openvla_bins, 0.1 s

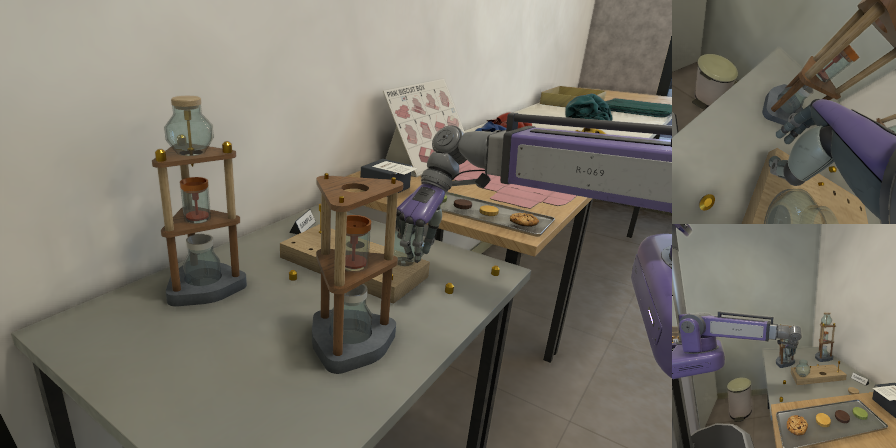R 174 56 1056, -2 92 39, -67 28 -69, 29, tips 15 26 122, 24 69 123, 6 69 123, -8 32 78, -18 32 71. Base. Camera 587, 2 -92 -40

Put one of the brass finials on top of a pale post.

140 134 137 128 115 123 78 128 128 128 128 128 128 128 128 128 128 128 128 128 128 128 128 128 128
